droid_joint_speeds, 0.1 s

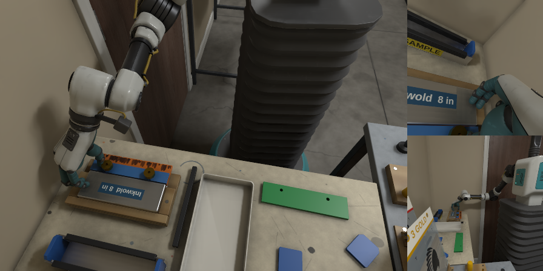R joints 3 42 87 20 -60 37, 448 -537 52, 0 0 -100, 84 -55 0, 41, tips 8 17 124, 24 73 126, 6 73 125, -10 40 66, -21 39 60. Torso joints 446. Base. Camera 709 -240 610, -57 -5 -82, -6 100 -2

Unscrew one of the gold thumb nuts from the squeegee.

[0.00, -0.20, 0.21, -0.24, -0.19, 0.08, 0.68, 0.008, 0.013, 0.000, 0.000, 0.000, 0.000, 0.000, 0.000, 0.000, 0.000, 0.000, 0.000, 0.000, 0.000, 0.000, 0.000, 0.000, 0.000, 0.00]
